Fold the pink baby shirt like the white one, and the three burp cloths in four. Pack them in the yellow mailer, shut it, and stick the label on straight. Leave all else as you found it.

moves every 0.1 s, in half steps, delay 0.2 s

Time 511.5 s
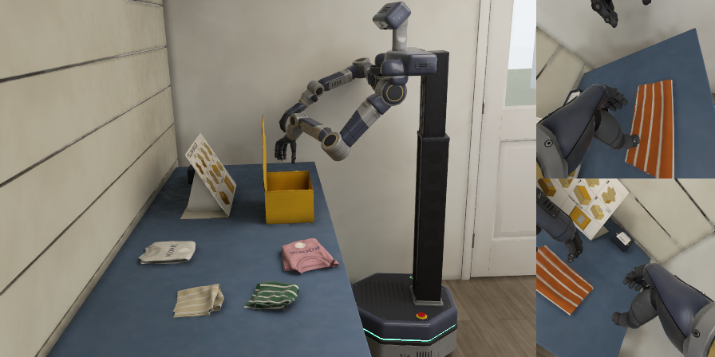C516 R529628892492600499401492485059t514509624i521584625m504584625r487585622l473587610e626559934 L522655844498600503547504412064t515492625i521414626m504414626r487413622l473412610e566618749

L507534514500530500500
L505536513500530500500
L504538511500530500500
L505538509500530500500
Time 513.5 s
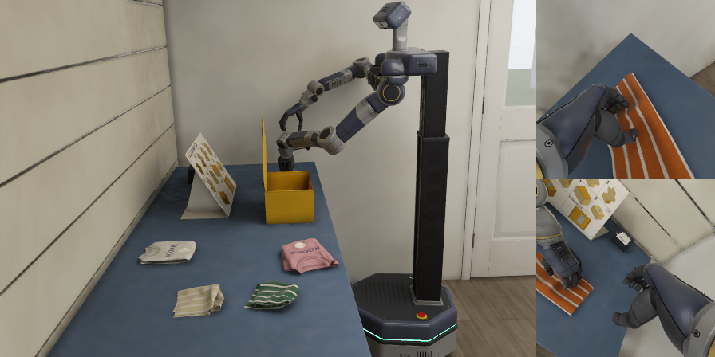C516 R529628891492600499401492485059t514509624i521584625m504584625r487585622l473587610e626559934 L524678852500600502496502400043t516479624i521422625m504420625r488420622l473419609e564615762

L503500503t500495500i500505500m500506500r500506500l500506500
L503500503t500498500m500504500r500505500l500505500
L503500501503502501500m500503500r500504500l500504500
L503500501t500502500m500501500r500501500l500501500
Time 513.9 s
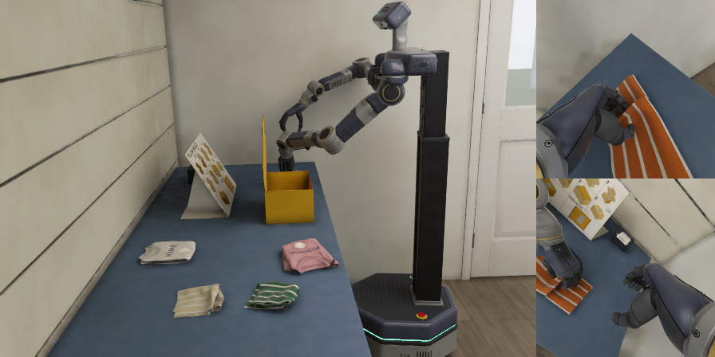C516 R529628892492600499401492485059t514509624i521584625m504584625r487585622l473587610e626559934 L524678853500600502496502400029t515472623i521429625m504427625r488429622l473427609e564615763

L503502503t500505502i500498501m500499501r500499500l500499500
L503502503t500507502i500500501m500500501r500498500l500497500
L503502501t500503501i500502500m500503500r500501500l500501500
L501504502t500497500m500502500r500505500l500505500
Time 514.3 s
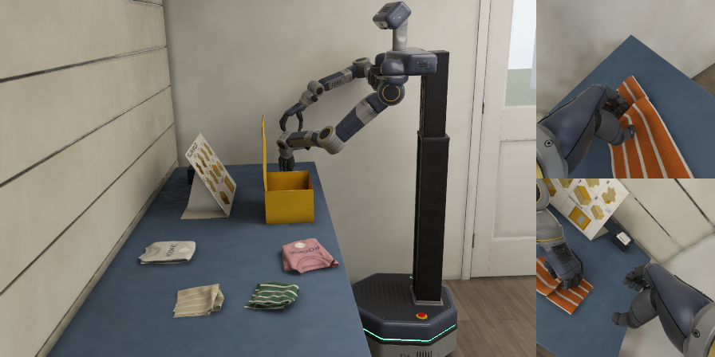C516 R529628891492600499401492485059t514509624i521584625m504584625r487585622l473587610e626559934 L524677854500600503495503400032t515475624i521428626m504428625r488429622l473427609e564615764

L501504502t501491498i500505499m500503499
L503504501502500499500t501486497i500506499m500503499
L503502501r500502500l500502500
L503502503t501492498i500504499m500503499r500502500l500502500
